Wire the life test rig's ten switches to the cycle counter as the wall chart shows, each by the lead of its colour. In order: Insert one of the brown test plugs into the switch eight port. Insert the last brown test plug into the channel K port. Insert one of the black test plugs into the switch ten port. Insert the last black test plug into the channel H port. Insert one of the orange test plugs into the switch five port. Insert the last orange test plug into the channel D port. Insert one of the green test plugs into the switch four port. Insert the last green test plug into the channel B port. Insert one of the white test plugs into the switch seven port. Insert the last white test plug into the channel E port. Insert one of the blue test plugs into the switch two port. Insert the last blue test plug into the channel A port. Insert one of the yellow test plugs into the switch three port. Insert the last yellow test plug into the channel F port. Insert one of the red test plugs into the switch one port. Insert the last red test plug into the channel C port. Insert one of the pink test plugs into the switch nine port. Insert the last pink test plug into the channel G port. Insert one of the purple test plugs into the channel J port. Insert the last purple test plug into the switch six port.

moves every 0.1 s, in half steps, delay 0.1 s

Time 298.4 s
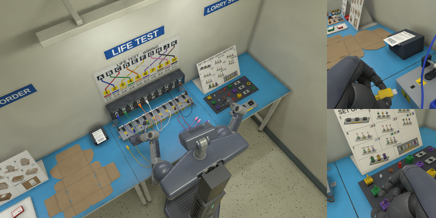C556 R597916533439576521532500595012t515528624i515566625m507543574r490540566l479539560e594926443 L423932471469588535593520531005t515467624i516440625m507456564r490458557l478459552e471927389

L536472541455532509500
L536482543456532510500l501500500
L536488543456532510500t500493498
L536492543458532509500
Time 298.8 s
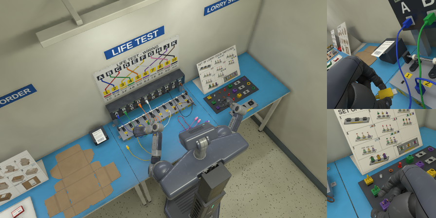C556 R597916533439576521532500595012t515528624i515566625m507543574r490540566l479539560e594926443 L431927480467594511594533498005t516468624i516440625m507455563r490457556l478458551e467922401

L536494543456532508500
L536496543455532509500
L536498543456532510500
L536500543458532509500
